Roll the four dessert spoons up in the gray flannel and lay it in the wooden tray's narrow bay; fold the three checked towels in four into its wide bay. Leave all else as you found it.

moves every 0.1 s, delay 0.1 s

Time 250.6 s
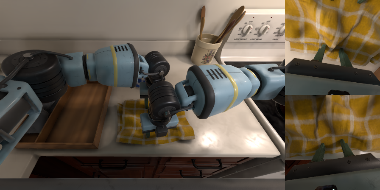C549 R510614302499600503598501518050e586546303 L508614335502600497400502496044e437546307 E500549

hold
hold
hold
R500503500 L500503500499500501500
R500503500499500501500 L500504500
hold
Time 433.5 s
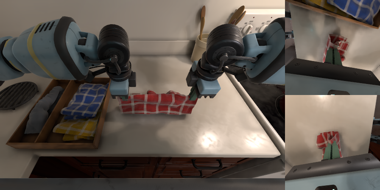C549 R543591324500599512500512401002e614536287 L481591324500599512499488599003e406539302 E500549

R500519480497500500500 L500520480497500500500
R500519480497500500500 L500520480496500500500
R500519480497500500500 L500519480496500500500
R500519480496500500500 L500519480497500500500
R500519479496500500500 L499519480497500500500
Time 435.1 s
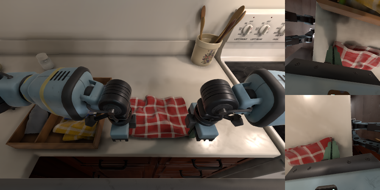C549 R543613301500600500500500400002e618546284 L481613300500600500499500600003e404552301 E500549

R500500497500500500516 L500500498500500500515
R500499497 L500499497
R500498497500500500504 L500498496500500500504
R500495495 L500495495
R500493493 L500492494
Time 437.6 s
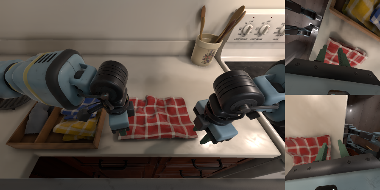C549 R547601296500600500529500404035e622540280 L479599305500600500471500596036e403545301 E500549

R507492505500481500500 L497487527500481500500
R506493505500482500503 L499489526500482500500
R505495505500482500500 L500492526500482500500
R503497504500482500500 L501495525500482500504
R503499504500482500500 L502497525500482500500
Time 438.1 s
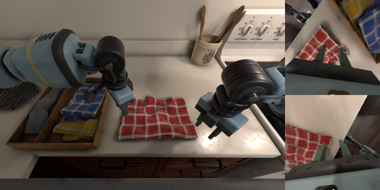C549 R550598299500600500561500421042e624540278 L479594320501600499439501579044e404542301 E500549

R503500503500482500503e501497498 L503498524501482500500
R502500503500482500500 L503499524501482500500
R502500503500482500500 L504499524500482500504
R502501503500481500500 L503500525500482500500
R502500504500481500504 L503499525500482500500
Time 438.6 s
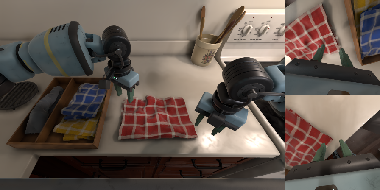C549 R551598301500600500585500447045e624540277 L480593334501600499415501553048e410542303 E500549

R502499503500482500500 L503499524500482500500
R502500503500483500500 L504499523501482500500
R501500503500486500500 L503499519501485501500
R501500502500490500500 L502499513500490500503
R501500500500495500500 L500500507500495500500
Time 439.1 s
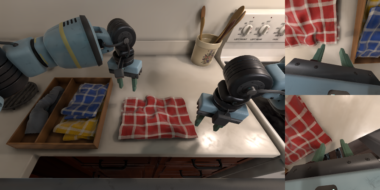C549 R552598302500600500596500472049e625540277 L481593344500600500404500528048e415541305 E500549

R500500500 L500500502
hold
R500500500500500500500
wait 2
R492501500500498500500 L505502498500498500500
R483503500501496500503e488497514 L512505496500496500500
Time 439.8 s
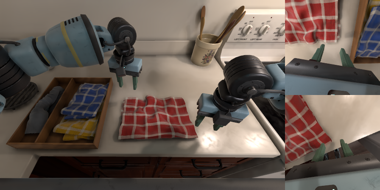C549 R552598302500600500597500475049e625540277 L482593345500600500403500525051e416541305 E500549

R475504500501494500500 L519508494500494500500
R469505500501492500500 L523509493499492500500
R465505500501492500500 L525509492499492500500
R464505500501492500500 L526511491499492500503
R465505500501491500500 L525510492499492500500
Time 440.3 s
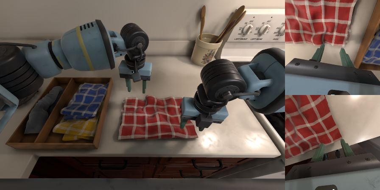C549 R537600302500600502599500486052e613540288 L492596342500600499401500513051e424543306 E500549

R465506500501491500500e467500521 L525510492499491500500
R465505501501492500500 L526510491499491500500
R466505500501492500500 L525509491499492500500
R473505499500493501500 L520508494500494500500
R481503500500495501500 L514505496500496500500
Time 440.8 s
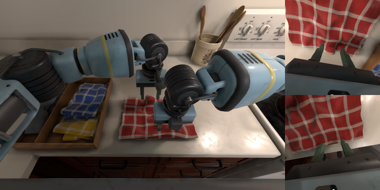C549 R516603302500600503600500504052e592541301 L507603337500600497400500496054e438547307 E500549

R490501501 L507502498500497500500
L502501499
R500500500
hold
hold
R500504500 L500503500
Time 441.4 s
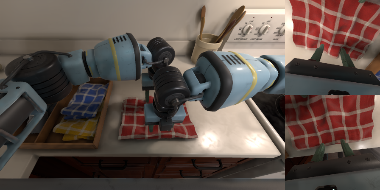C549 R513603302499600503600500507052e590542302 L510604336500600497400500492054e440547307 E500549

R500508500 L500507500
R500512500 L500512500
R500514500 L500515500
R500515500 L500516500
R500515500 L500515500
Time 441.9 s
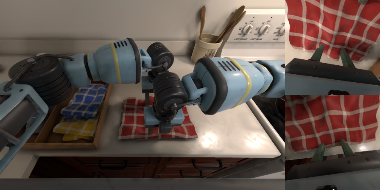C549 R513609302499600503600500507052e590546302 L510609336500600497400500492054e440551306 E500549

R500513500 L500513500
R500509500 L500509500
R500505500 L500504500
hold
L500501500
